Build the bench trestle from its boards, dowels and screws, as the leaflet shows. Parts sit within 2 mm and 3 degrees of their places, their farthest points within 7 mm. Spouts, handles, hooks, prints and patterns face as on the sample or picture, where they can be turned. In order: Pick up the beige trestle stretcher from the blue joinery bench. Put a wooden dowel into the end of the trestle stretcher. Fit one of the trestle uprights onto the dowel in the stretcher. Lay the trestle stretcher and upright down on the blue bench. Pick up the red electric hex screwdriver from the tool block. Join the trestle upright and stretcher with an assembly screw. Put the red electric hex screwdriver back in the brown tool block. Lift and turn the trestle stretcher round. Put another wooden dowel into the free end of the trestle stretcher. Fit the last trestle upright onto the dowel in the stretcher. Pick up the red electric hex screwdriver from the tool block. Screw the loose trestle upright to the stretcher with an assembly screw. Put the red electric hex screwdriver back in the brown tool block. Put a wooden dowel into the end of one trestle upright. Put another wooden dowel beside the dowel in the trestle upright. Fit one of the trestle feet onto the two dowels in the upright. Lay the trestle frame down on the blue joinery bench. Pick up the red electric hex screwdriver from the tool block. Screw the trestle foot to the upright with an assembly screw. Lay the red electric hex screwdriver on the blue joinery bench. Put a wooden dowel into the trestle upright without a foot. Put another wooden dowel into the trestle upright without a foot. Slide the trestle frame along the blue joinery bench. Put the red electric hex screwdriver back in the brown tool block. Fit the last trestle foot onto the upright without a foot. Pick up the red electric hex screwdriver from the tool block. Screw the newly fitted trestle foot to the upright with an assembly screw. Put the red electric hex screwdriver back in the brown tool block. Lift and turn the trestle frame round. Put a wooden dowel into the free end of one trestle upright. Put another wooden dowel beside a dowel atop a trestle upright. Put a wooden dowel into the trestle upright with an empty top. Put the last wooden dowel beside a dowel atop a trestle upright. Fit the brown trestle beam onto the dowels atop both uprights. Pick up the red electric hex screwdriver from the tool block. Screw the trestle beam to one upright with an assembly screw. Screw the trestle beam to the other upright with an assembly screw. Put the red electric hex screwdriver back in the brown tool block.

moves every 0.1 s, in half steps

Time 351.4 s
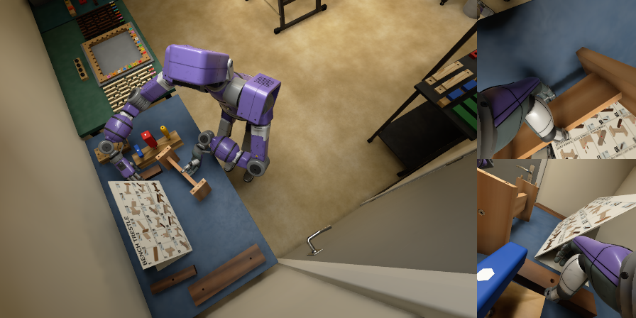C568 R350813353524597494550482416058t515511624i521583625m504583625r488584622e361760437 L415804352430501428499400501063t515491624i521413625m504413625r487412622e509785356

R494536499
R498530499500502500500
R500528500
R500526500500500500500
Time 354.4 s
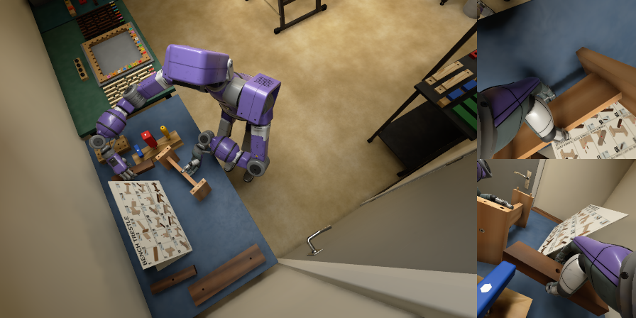C568 R346797354524597494550482415038t516520624i520574625m504573625r488572622e357754439 L415804352430501428499400501063t515491624i521413625m504413625r487412622e509785356

R523392512500502500500
R539396512500504500500e482462538
R551398511501506498500
R561406510501506498500
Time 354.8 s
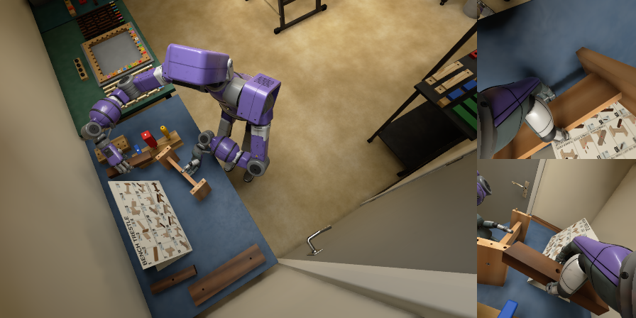C568 R354774356523597493548483414038t516520624i520574625m504573625r488573622e353746446 L415804352431500428499400501063t515491624i521413625m504413625r487412622e509785356

R567408511498506499500
R574414510498508499500
R579420508501508498500
R585426507501508498500
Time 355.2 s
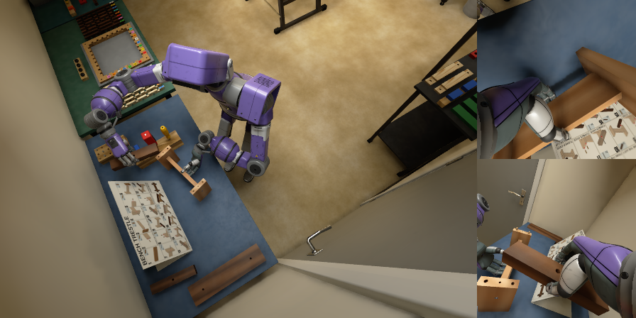C568 R370756358523597492543483411038t516520624i520574625m504573625r488573622e351740451 L415804352431500428499400501063t515491624i521413625m504413625r487412622e509785356

R588434504499508497500
R594438502498508499500
R599446501501508498500e495482470
R605452499501506498500
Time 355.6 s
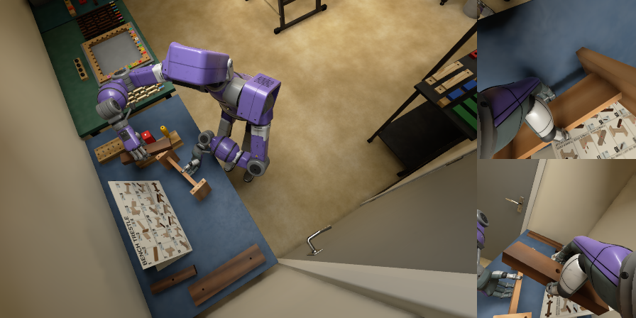C568 R389743359522597490537482409038t516520624i520574625m504573625r488573622e350737447 L415804352431501428499400501063t515491624i521413625m504413625r487412622e509785356

R606460497501506498500
R606470493498506499500
R609478490498506499500
R610486488501506498500
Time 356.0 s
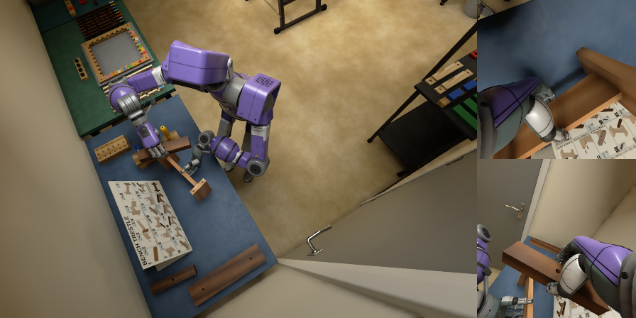C568 R412736357522597489533482407038t516520624i520574625m504573625r488573622e352735432 L415804352431501428499400501063t515491624i521413625m504413625r487412622e509785356

R612494485
R611504482
R609514479t499533489m501490498
R607524473498498499500
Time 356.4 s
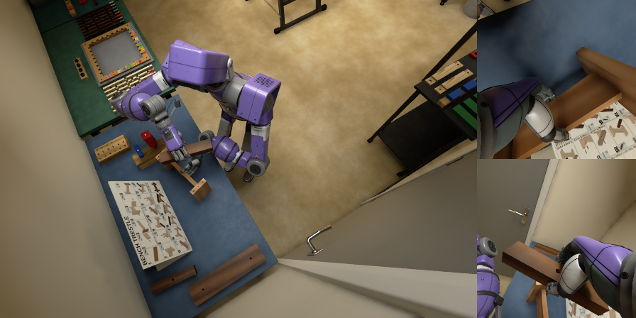C568 R436737353522597489532483407038t515520624i520573625m504573625r488573622e359733410 L415804352431501428499400501063t515491624i521413625m504413625r487412622e509785356

R601534468498496499500
R591546460500490500500
R577556453500486500500
R555568443498478499500
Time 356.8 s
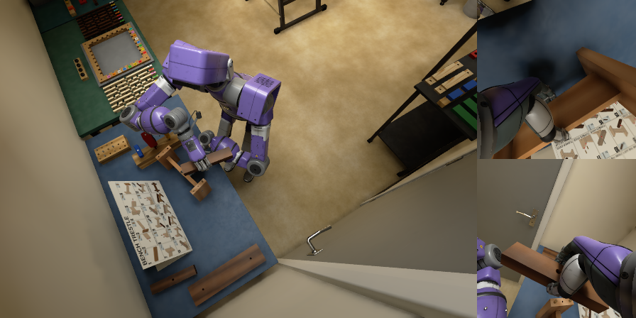C568 R456747345522597491538483409039t514520624i521573625m504573625r488573622e372738394 L415804352431501428499400500063t515491624i521413625m504413625r487412622e509785356

R528574435498472499500e522542493
R487576430500466500500e502534513
R451568431500464500500e491526522 L500498500
R426556438499466497500t502534489e484518526
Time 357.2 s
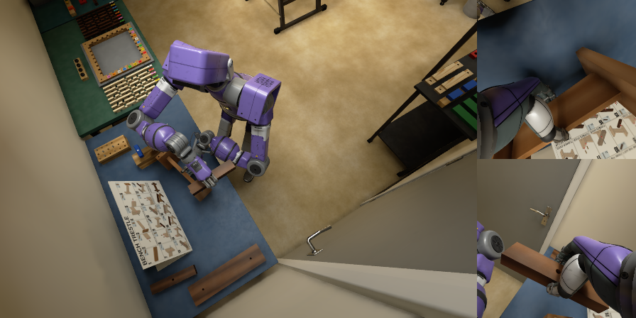C568 R456762331523597497558483420039t514520624i521573625m505573625r488573622e374745395 L415804352431501428499400500063t515491624i521413625m504412625r487412622e509785356

R421542449499472497500
R436526464498480499500
R454518476497486501500
R476506490
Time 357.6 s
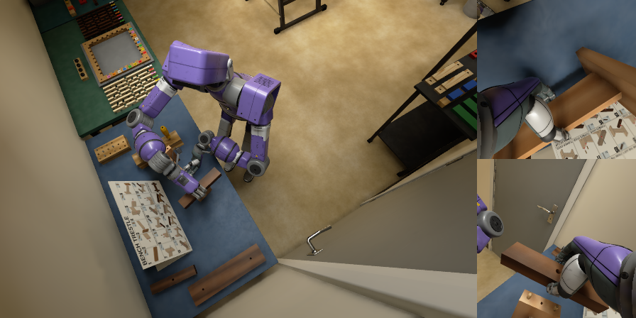C568 R442769323525597500570482431039t514520624i521573625m505573625r488573622e373747397 L415804352431501428499400500063t515491624i521413625m504412625r487412622e509785356

R492500498500498500500
hold
hold
R492506514501500503500
